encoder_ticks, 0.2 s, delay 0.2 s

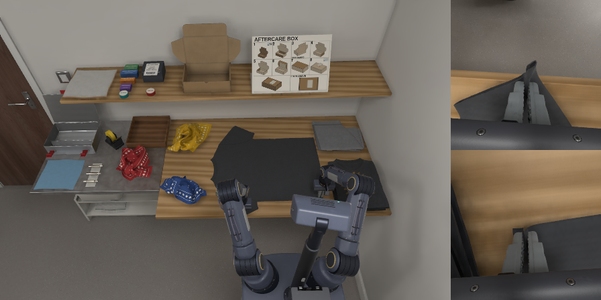R joints 2 48 -2 84 -24 50 13, 547 -234 828, 0 0 -100, 1 100 0, 6. L joints -4 35 -9 111 -26 36 17, 433 227 829, 1 0 -100, 1 100 0, 5. Torso joints 489. Base. Camera -518 257 2449, 66 3 -75, 1 -100 -3
2066,2590,2021,2998,1774,2618,2199,6,1999,2446,1941,3307,1758,2453,2239,5,489,0,0,2048

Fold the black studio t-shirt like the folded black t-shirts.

2054,2524,2004,3134,1759,2553,2228,7,1974,2393,1912,3420,1730,2399,2271,0,489,0,0,2048
